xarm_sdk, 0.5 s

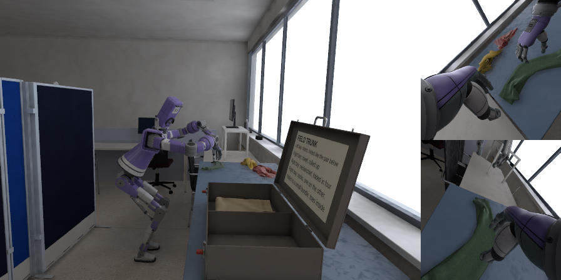R 587 33 74, 0 0 -100, 41 91 0, 61, tips 15 9 124, 21 85 125, 4 85 125, -12 85 122. L 540 270 173, 0 0 -100, -94 34 0, 49, tips 15 -15 125, 21 -79 126, 4 -79 125, -13 -80 122. Base. Camera 487 -2355 543, 2 99 -12, 100 -2 3
right.set_servo_cartesian([587.2, 32.6, 73.5, -180.0, 0.0, 155.7])
right.set_gripper_position(541)
right.move_thumb(15.0, 8.8, 124.4)
right.move_index(21.1, 84.8, 125.3)
right.move_middle(3.6, 84.9, 125.4)
right.move_ring(-12.5, 85.5, 121.6)
left.set_servo_cartesian([540.0, 269.8, 172.7, 179.9, -0.3, -109.7])
left.set_gripper_position(436)
left.move_thumb(14.8, -14.8, 124.7)
left.move_index(21.0, -79.1, 125.7)
left.move_middle(3.6, -78.9, 125.4)
left.move_ring(-12.6, -79.6, 121.8)
base.move(0.0, 0.0, 0.0)

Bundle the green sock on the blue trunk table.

right.set_servo_cartesian([589.6, 35.8, 30.5, -180.1, 0.2, 155.8])
right.set_gripper_position(544)
right.move_thumb(15.2, 9.4, 124.4)
right.move_index(21.1, 84.2, 125.3)
right.move_middle(3.7, 84.2, 125.5)
right.move_ring(-12.4, 84.8, 121.6)
left.set_servo_cartesian([539.9, 269.6, 172.6, 179.9, -0.3, -109.7])
left.set_gripper_position(438)
left.move_thumb(14.9, -14.6, 124.7)
left.move_index(20.9, -79.3, 125.7)
left.move_middle(3.6, -79.0, 125.3)
left.move_ring(-12.6, -79.8, 121.8)
base.move(0.0, -0.1, 0.0)
